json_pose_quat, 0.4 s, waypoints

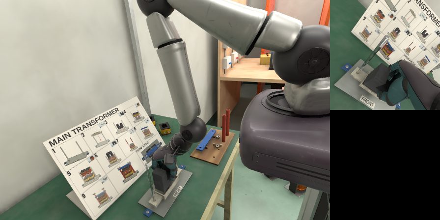R 399 102 65, 0 -1 -100, 100 7 0, 34, tips 15 21 124, 20 70 126, 4 70 126, -12 70 122, -28 69 109. Base. Camera 85 463 539, 55 -72 -42, -82 -56 -12
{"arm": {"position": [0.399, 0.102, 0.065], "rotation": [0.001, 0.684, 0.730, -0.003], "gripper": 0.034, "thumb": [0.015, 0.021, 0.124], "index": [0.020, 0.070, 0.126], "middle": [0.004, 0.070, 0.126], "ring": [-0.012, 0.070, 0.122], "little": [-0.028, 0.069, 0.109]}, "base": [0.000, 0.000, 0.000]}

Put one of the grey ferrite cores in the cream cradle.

{"arm": {"position": [0.399, 0.101, 0.066], "gripper": 0.019, "thumb": [0.014, 0.056, 0.111], "index": [0.020, 0.051, 0.119], "middle": [0.004, 0.059, 0.122], "ring": [-0.012, 0.064, 0.121], "little": [-0.027, 0.067, 0.108]}}
